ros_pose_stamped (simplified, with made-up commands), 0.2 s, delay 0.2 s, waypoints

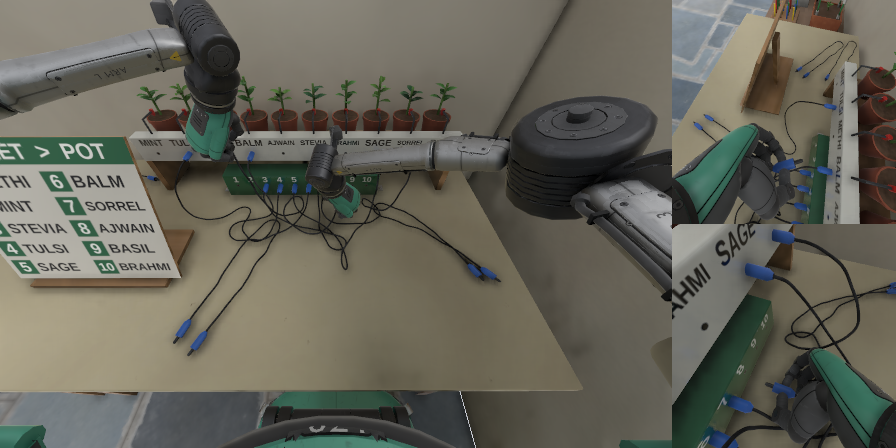R 596 3 31, 44 38 -81, 0 -91 -42, 2, tips 18 34 106, 19 56 108, 7 45 62, -10 43 55, -22 42 51. L 567 217 229, 64 -11 -76, 45 -74 50, 2, tips 17 -34 106, 19 -57 108, 7 -45 63, -10 -43 56, -22 -42 51. Base. Head 0 43. Camera 136 0 491, 64 0 -77, 0 -100 0
right_pose: {position: {x: 0.5965, y: 0.0034, z: 0.0307}, orientation: {x: -0.951, y: 0.050, z: -0.222, w: 0.212}}
right_gripper: {position: 0.0018}
right_thumb: {thumb_x: 0.0183, thumb_y: 0.0338, thumb_z: 0.1064}
right_index: {index_x: 0.0185, index_y: 0.0563, index_z: 0.1080}
right_middle: {middle_x: 0.0068, middle_y: 0.0449, middle_z: 0.0618}
right_ring: {ring_x: -0.0099, ring_y: 0.0435, ring_z: 0.0551}
right_little: {little_x: -0.0224, little_y: 0.0425, little_z: 0.0507}
left_pose: {position: {x: 0.5674, y: 0.2174, z: 0.2293}, orientation: {x: 0.883, y: 0.315, z: 0.302, w: 0.173}}
left_gripper: {position: 0.0015}
left_thumb: {thumb_x: 0.0168, thumb_y: -0.0344, thumb_z: 0.1057}
left_index: {index_x: 0.0188, index_y: -0.0570, index_z: 0.1085}
left_middle: {middle_x: 0.0067, middle_y: -0.0448, middle_z: 0.0626}
left_ring: {ring_x: -0.0101, ring_y: -0.0430, ring_z: 0.0558}
left_little: {little_x: -0.0219, little_y: -0.0420, little_z: 0.0508}
base: {forward: 0.0000, left: 0.0000, turn_left: 0.000}
head: {pan: 0.001, tilt: 0.750}

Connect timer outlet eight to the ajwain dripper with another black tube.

right_pose: {position: {x: 0.6096, y: 0.0005, z: 0.0303}, orientation: {x: -0.950, y: 0.049, z: -0.224, w: 0.212}}
right_gripper: {position: 0.0000}
right_thumb: {thumb_x: 0.0193, thumb_y: 0.0408, thumb_z: 0.1024}
right_index: {index_x: 0.0205, index_y: 0.0483, index_z: 0.1030}
right_middle: {middle_x: 0.0068, middle_y: 0.0450, middle_z: 0.0627}
right_ring: {ring_x: -0.0101, ring_y: 0.0427, ring_z: 0.0555}
right_little: {little_x: -0.0221, little_y: 0.0424, little_z: 0.0510}
left_pose: {position: {x: 0.5676, y: 0.2179, z: 0.2293}, orientation: {x: 0.882, y: 0.316, z: 0.304, w: 0.172}}
left_gripper: {position: 0.0000}
left_thumb: {thumb_x: 0.0181, thumb_y: -0.0446, thumb_z: 0.1004}
left_index: {index_x: 0.0206, index_y: -0.0461, index_z: 0.1025}
left_middle: {middle_x: 0.0068, middle_y: -0.0448, middle_z: 0.0625}
left_ring: {ring_x: -0.0102, ring_y: -0.0433, ring_z: 0.0556}
left_little: {little_x: -0.0213, little_y: -0.0411, little_z: 0.0514}
base: {forward: -0.0002, left: 0.0000, turn_left: 0.001}
